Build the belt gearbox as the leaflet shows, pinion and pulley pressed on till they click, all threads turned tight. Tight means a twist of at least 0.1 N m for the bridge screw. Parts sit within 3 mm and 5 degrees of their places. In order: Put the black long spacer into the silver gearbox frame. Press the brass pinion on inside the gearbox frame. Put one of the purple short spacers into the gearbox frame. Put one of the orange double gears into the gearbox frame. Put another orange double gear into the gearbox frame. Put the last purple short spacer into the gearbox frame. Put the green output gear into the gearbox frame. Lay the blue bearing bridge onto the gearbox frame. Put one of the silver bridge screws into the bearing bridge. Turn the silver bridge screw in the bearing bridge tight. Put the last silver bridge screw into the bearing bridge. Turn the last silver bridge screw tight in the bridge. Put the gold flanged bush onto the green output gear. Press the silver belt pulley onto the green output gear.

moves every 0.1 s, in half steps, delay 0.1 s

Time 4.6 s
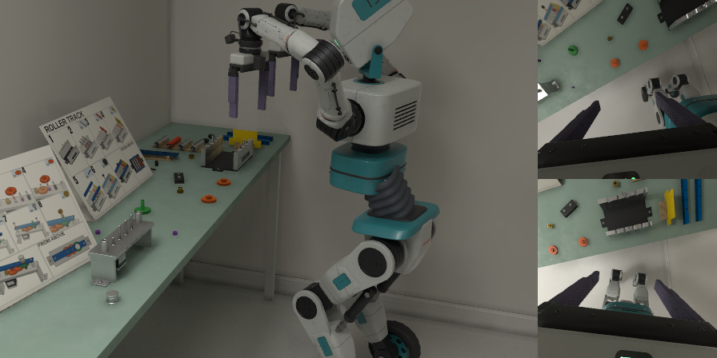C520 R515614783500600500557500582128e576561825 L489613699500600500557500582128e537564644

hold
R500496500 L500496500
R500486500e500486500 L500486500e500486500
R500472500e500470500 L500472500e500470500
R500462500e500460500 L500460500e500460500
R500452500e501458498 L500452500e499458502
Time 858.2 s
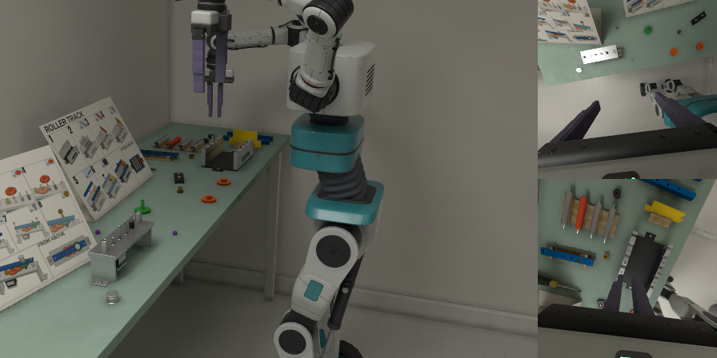C520 R455642802500600500600500494020e527568822 L468579618500600500527500596128e532529581

hold
hold
hold
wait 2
Le494506493
hold
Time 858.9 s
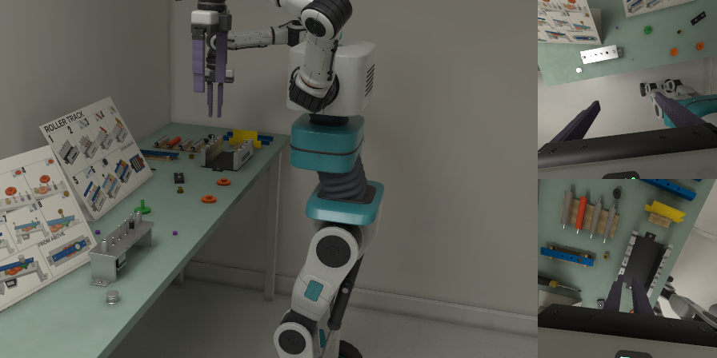C520 R455642802500600500600500494020e528568822 L468579618500600500527500596128e531530580

hold
hold
hold
Le495506496
hold
Le494508493
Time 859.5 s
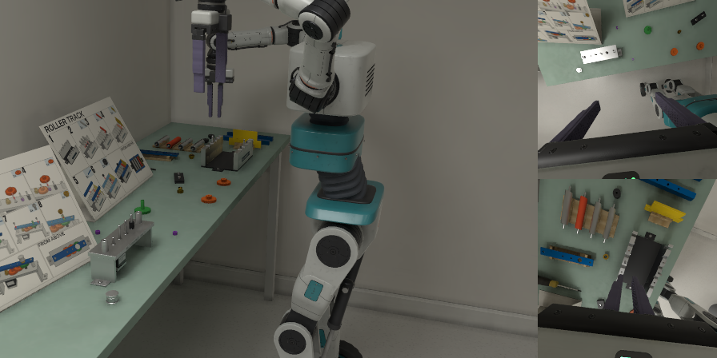C520 R455643802500600500600500494020e527568822 L469579618500600500527500596128e530532579

hold
hold
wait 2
Le495506496
hold
hold
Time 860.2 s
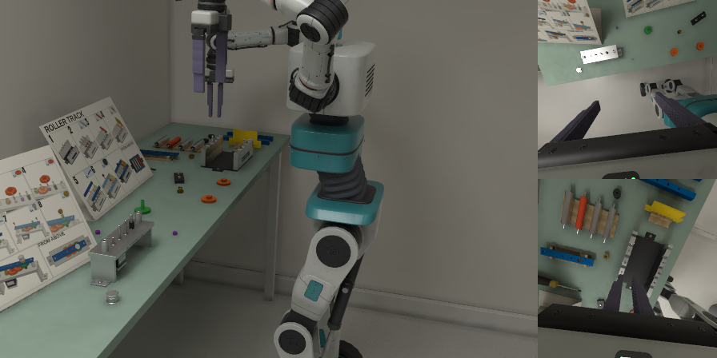C520 R455642802500600500600500494020e528568822 L469579618500600500527500596128e529533578

hold
hold
hold
Le493506495
hold
hold
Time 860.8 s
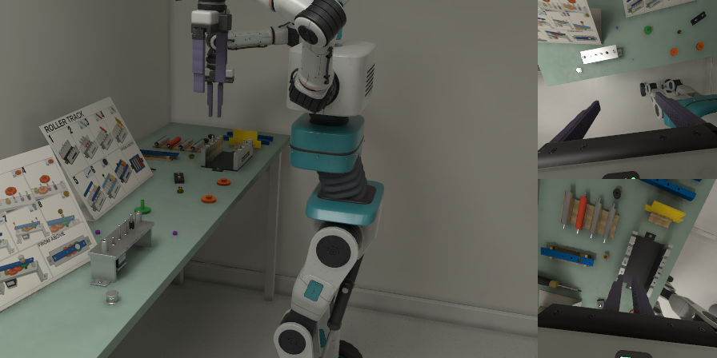C520 R455642802500600500600500494020e528568822 L468578618500600500527500596128e528534578

hold
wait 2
Le513484511
Le525470525
Le525474525
hold
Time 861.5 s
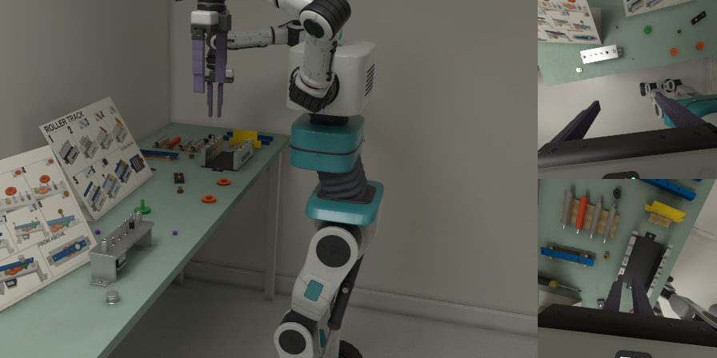C520 R455643802500600500600500494020e527568822 L469579618500600500527500596128e530531580

hold
hold
hold
hold
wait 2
Le494506493
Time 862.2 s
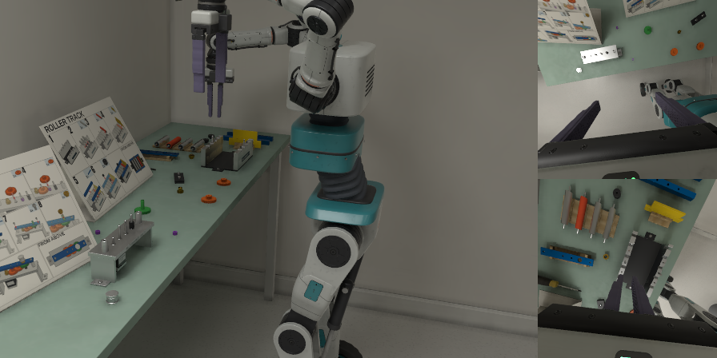C520 R455642802500600500600500494020e528568822 L468579618500600500527500596128e532530581

hold
hold
hold
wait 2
Le494506493
hold
